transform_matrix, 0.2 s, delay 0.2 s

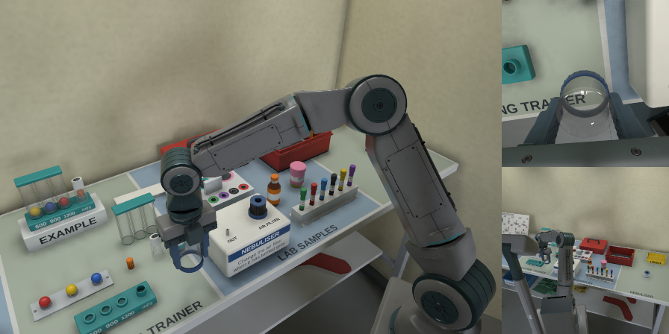R 549 166 109, 0 0 -100, -47 -88 0, 52. Camera 163 589 736, 41 -71 -57, -86 -50 1
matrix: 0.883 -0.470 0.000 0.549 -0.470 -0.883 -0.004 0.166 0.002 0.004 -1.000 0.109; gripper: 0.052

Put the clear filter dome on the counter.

matrix: 0.887 -0.462 0.006 0.550 -0.462 -0.887 0.005 0.166 0.003 -0.007 -1.000 0.039; gripper: 0.041
